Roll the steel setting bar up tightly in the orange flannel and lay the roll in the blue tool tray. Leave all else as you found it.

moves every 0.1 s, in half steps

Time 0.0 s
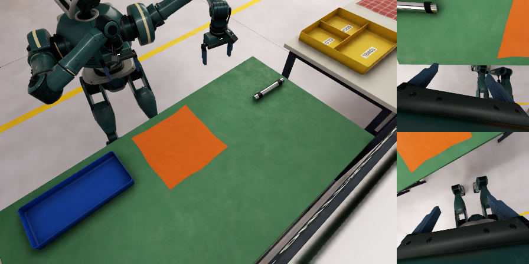C555 R418674445500600500411500455110e367646399 L516673469500600500411499455110e500629542

hold
B504501503
B516504511
B531509521
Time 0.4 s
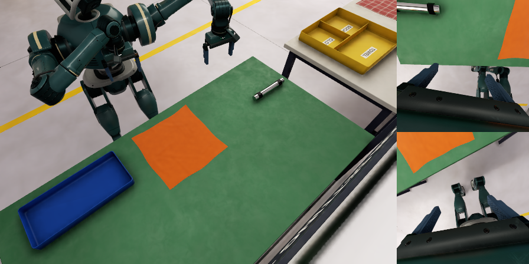C555 R422673443501600500412500453110e370646397 L519672469500600499412500453110e501629541

B543512530
B552515537
B554516538
B552516537
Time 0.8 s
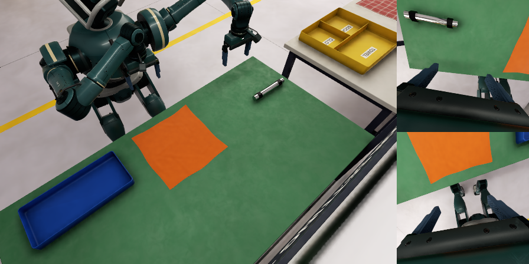C555 R445674431500600500417500444110e396646381 L539673468500600499417499444110e512629538

B544513532
B534509524
B519505514
hold
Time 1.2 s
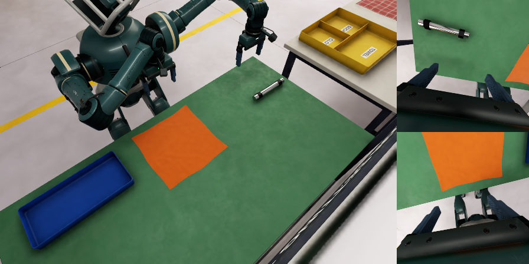C555 R459674426500600500421500439110e416646372 L550673468499600500421499438110e520629537

hold
hold
hold
hold
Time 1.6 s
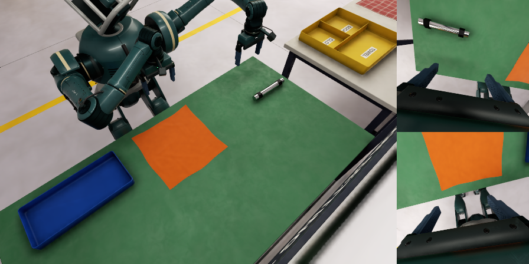C555 R458674427500600500421500439110e416646372 L549673469500600499421499439110e520629537

hold
hold
L502500498
L506502496498500498500
L512504493494500494500
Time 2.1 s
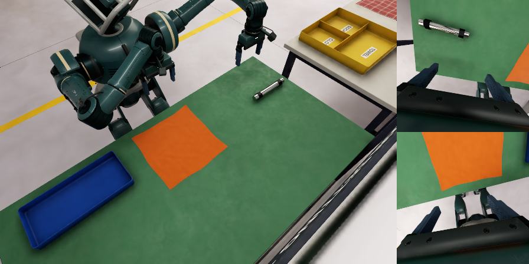C555 R458674427500600500421500439110e416646372 L550673468500600499421499439110e520629537

L520504491490500490500
L529504487487500489500
L537506480483502485500
L541504476481502481500
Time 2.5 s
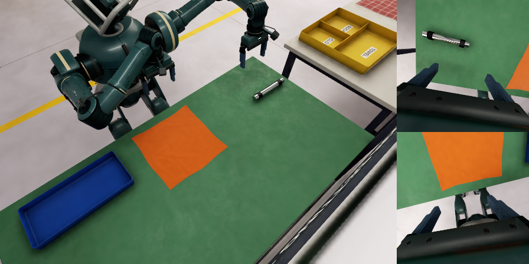C555 R458673427500600500421500439110e416646372 L556674465509599489421501439110e521632539

L547502474479502477500
L555498471475502475500
L561494469473504471500
L564488465470504467500
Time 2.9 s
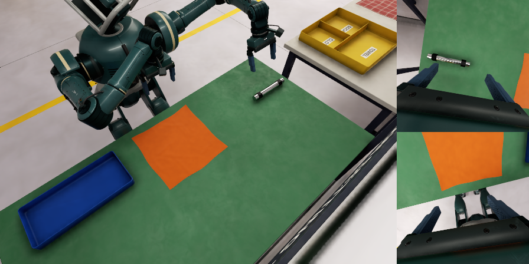C555 R458674427500600500421500439110e416646372 L568674459526592472420505440110e521638541

L564480463468506463500
L566470463466508459500
L564462465464508456500
L560452465464510452500
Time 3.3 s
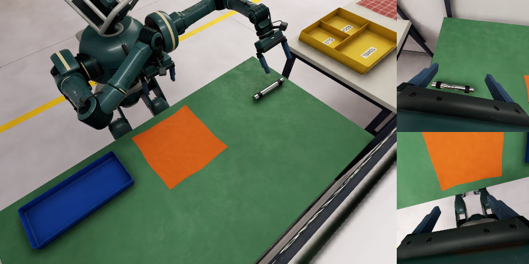C555 R458673427500600500421500439110e416646372 L582668452549571450420513442110e522647544

L554444465464512450500
L547434468464512448500
L535426472463514444500
L519422475465516440500
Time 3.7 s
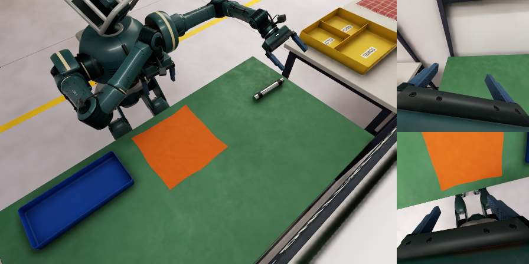C555 R458673427500600500421500439110e416646372 L592654445564533430423529443110e522658546

L503420480467516435500
L485418483467518433500
L467422487471518431500
L451430488477518425500
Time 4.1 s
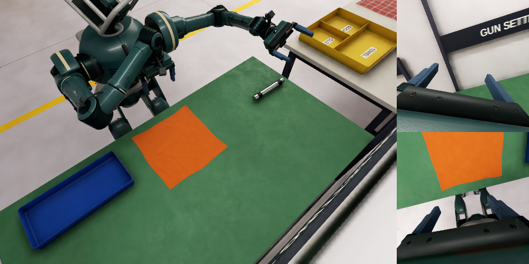C555 R458673427500600500421500439110e416646372 L590637442558484420436552443110e521672546

L437444485484518421500
L427462475494516412500
L418484462506512404500e507532474
L417510446517508397500e514518465
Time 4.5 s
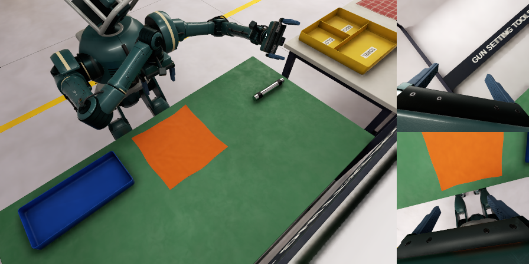C555 R458674427500600500421500439110e416646372 L575628436527452416474580446110e522682541

L427534437524504401500e518504465
L437552439526502405500e519496467
L443564443526504409500e519486471
L446576446528508409500e519480473
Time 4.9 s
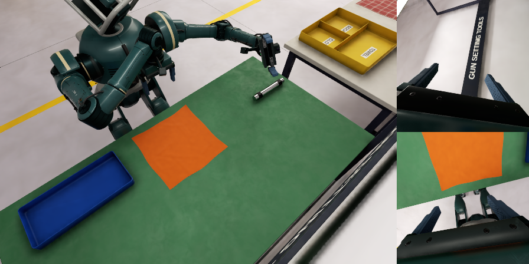C555 R458673427500600500421500439110e416646372 L560638423492462408537585462110e526681534

L454588456530510411500e517480475
L462598466532514410500e515476477
L471604477532518414500e515476475
L484610491534520418500e513476479
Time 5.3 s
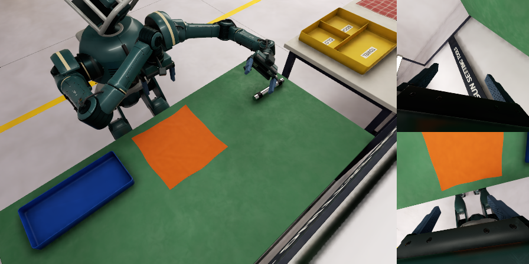C555 R458673427500600500421500439110e416646372 L552658414469498405581551472110e530677528

L496612504535522422500e513474479
L509608518537526426500e511472481
L519602531539528430500e509472484
L530594543539526438500e507474488
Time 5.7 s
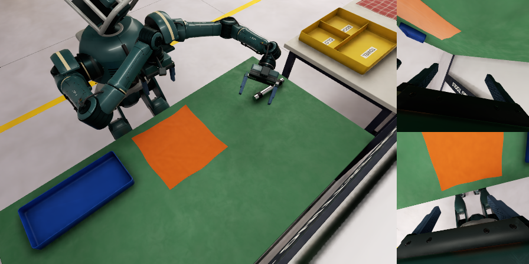C555 R458673427500600500421500439110e416646372 L553682417464543417593509464110e532671525

L538584552540526444500e507472488
L545572562542526450500e506472490
L549562570542524454500e506478490
L551550574540524460500e506478490
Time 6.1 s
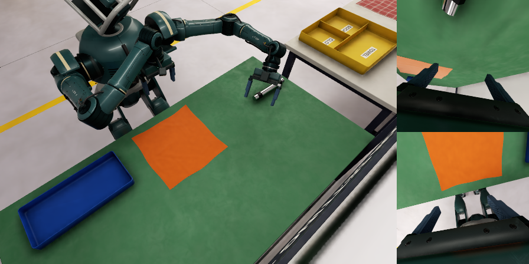C555 R458674427500600500421500439110e416646372 L562699430474577442583488446110e533666523

L551538574539522466500e504474494
L549526574539518470500e502478496
L545518574537516474500e502484498
L543510570533514478500e502484498
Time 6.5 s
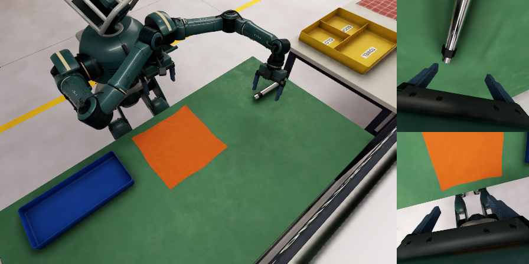C555 R458674427500600500421500439110e416646372 L573705447487595470571488430110e533661522

Re500500500 L539504564529512483500e500482498
L533500557527510487500e500482496
L526498551524506489500e500490500
L522496543520504491500e498490502
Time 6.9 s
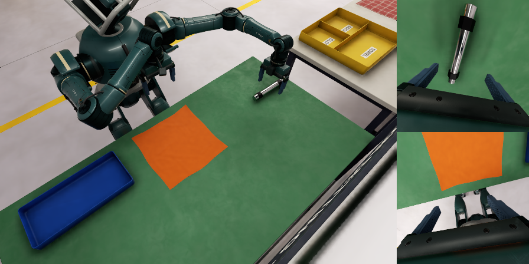C555 R458673427500600500421500439110e416646372 L580706459496599490564495423110e533658522

L518496535516504493500
L513496523512504495500
L507498514508502498500
hold
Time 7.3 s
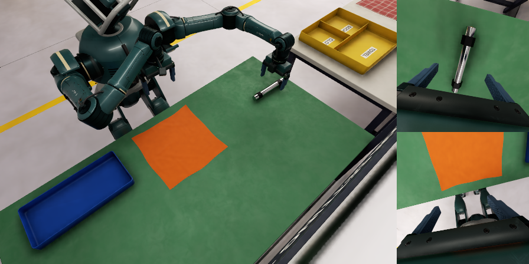C555 R458674427500600500421500439110e416646372 L583705465500600500562500422110e533657522

hold
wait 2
L498508500500500500460
L496516498500502500460
L496528498500502500460
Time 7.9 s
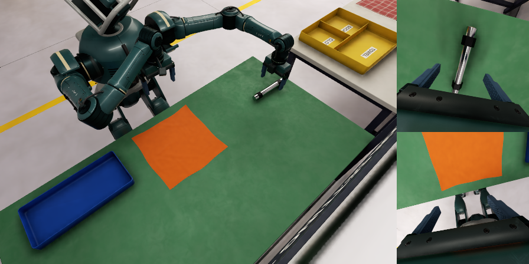C555 R458674427500600500421500439110e416646372 L583707465500600500562500421097e533657522

L494536496500502500465
L494540498
L496538498
L500534500
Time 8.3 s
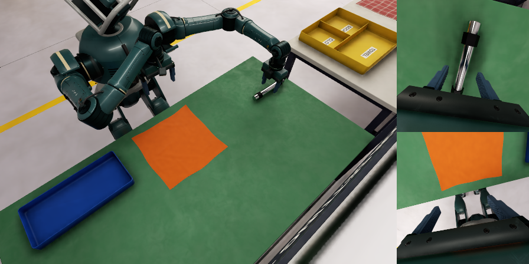C555 R458674427500600500421500439110e416646372 L582715465500600500561500421062e533659522

L500528500
L500520500
L500512500
L500506500
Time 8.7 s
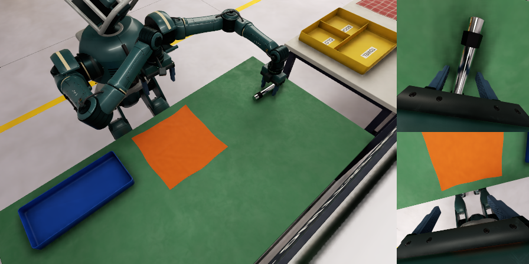C555 R458674427500600500421500439110e416646372 L582719465500600500561500421062e533661522

hold
hold
hold
L500500500500500498460
L500500500500500498460
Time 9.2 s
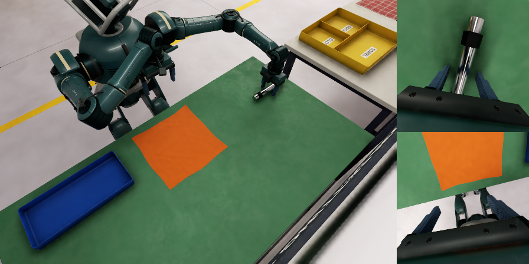C555 R458674427500600500421500439110e416646372 L582720465500600500561500421058e533661522

L500500500500500500460
L500500500500500502460
L500500500500500500460
hold
